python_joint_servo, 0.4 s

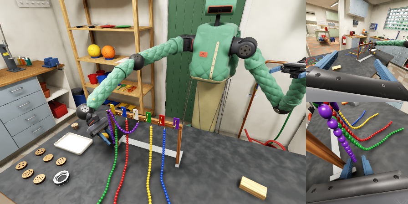R joints 86 19 -120 28 -8 75 -102, 1075 -214 76, -1 79 -61, 100 1 0, 28. L joints -5 38 44 141 -92 63 -19, 530 452 393, 84 -53 -7, -54 -83 -12, 110. Torso joints 714. Camera 1451 301 656, -72 -47 -51, -54 84 -2
right.servo_j([1.492, 0.340, -2.102, 0.493, -0.147, 1.305, -1.781])
right.gripper.move(0.028)
left.servo_j([-0.090, 0.663, 0.772, 2.457, -1.607, 1.092, -0.327])
left.gripper.move(0.110)
torso.move(0.714)

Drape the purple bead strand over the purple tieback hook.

right.servo_j([1.478, 0.322, -2.095, 0.481, -0.149, 1.295, -1.781])
